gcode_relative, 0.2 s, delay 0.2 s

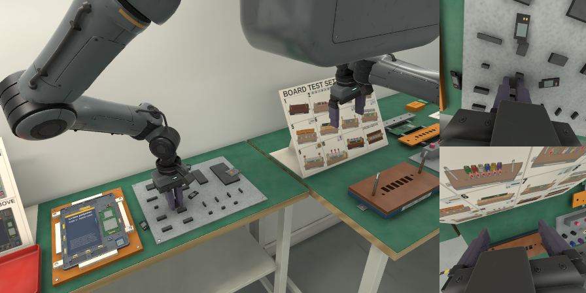R 238 -351 175, 1 -20 -98, -4 -98 20, 94. L 319 237 12, 0 0 -100, 10 -100 0, 15. Base. Camera -362 405 587, 78 -38 -49, -46 -89 -6

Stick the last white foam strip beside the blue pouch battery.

T2 G91 G1 X0.4 Y0.3 Z12.5 A0.0 B0.0 C0.0 S14.0
